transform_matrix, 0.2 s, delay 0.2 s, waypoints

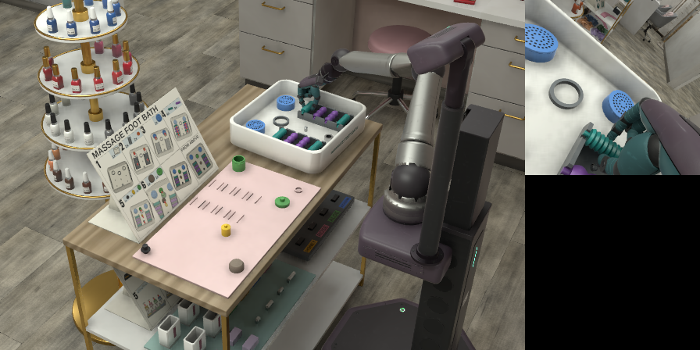R 574 -356 66, 0 -1 -100, 100 -4 0, 11, tips 16 28 125, 16 64 126, 7 45 63, -10 43 56, -22 42 51. Base. Camera -449 1700 1474, 41 -69 -60, -86 -51 0
matrix: 0.043 0.999 0.002 0.574 0.999 -0.043 -0.008 -0.356 -0.008 0.002 -1.000 0.066; gripper: 0.011; thumb: 0.016 0.028 0.125; index: 0.016 0.064 0.126; middle: 0.007 0.045 0.063; ring: -0.010 0.043 0.056; little: -0.022 0.042 0.051
base: 0.000 0.000 0.000

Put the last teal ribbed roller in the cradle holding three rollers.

matrix: 0.052 0.999 -0.002 0.573 0.999 -0.052 -0.001 -0.356 -0.001 -0.002 -1.000 0.059; gripper: 0.000; thumb: 0.016 0.041 0.121; index: 0.017 0.052 0.122; middle: 0.007 0.044 0.063; ring: -0.011 0.043 0.056; little: -0.021 0.041 0.051
